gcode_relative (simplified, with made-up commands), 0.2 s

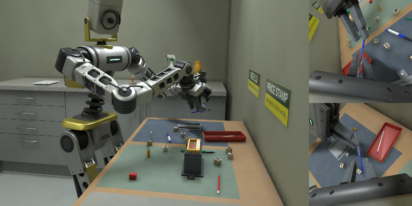R 461 115 993, 9 50 -86, 95 -31 -9, 24. L 473 183 976, 36 -76 -54, -69 17 -70, 13. Base. Camera 885 -1071 1262, -46 87 -20, 88 47 0

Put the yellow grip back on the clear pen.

T1 G91 G1 X-5.7 Y-25.5 Z16.8 A-2.0 B0.6 C0.0 S36.1
T2 G91 G1 X0.0 Y0.0 Z0.0 A0.0 B0.0 C0.0 S0.0
